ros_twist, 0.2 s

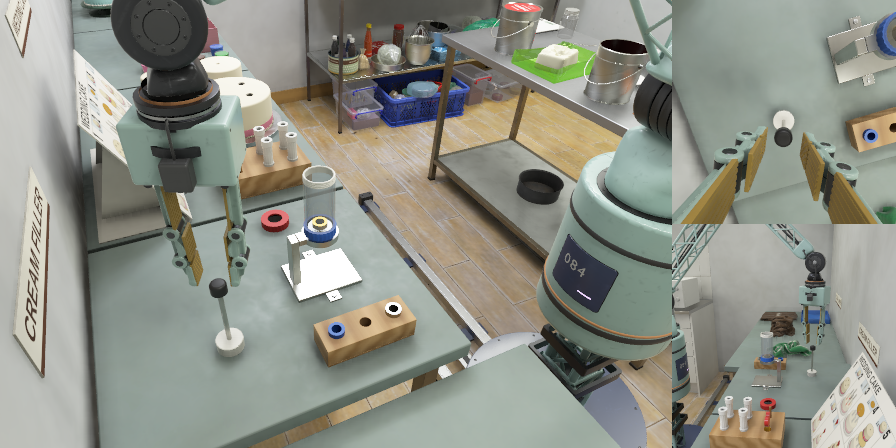R 828 -91 184, 0 0 -100, -91 42 0, 45. Camera 870 420 652, -32 -71 -63, -91 41 1

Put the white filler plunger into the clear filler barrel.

twist: {linear: {x: 0.003, y: -0.005, z: -0.077}, angular: {x: 0.02, y: -0.01, z: 0.00}}
gripper: {position: 0.045}
